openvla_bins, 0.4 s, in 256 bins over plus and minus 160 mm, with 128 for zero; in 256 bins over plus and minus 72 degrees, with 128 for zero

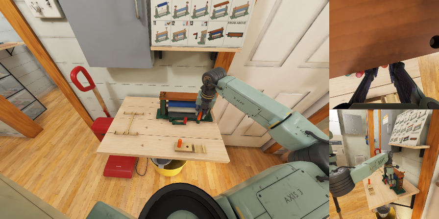R 206 22 636, 4 61 79, 94 24 -23, 25. Base. Head 21 43. Camera 538, 0 -73 -69

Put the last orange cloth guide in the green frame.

126 116 109 128 126 125 64 128 128 128 128 128
